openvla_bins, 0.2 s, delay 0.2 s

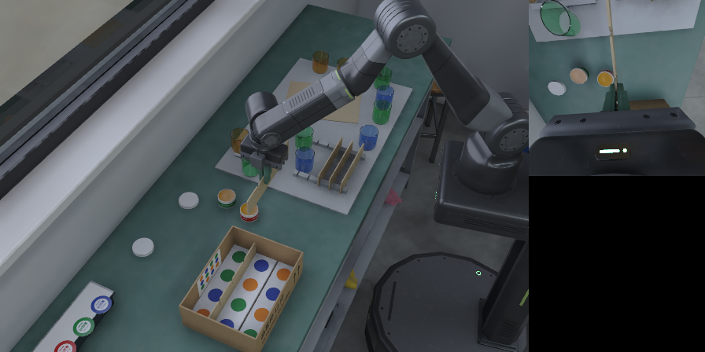R 1 5 1515, 2 69 73, 90 31 -31, 2. Base. Camera 2066, -1 -69 -72

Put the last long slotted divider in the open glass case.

124 155 102 128 128 128 0 128 128 128
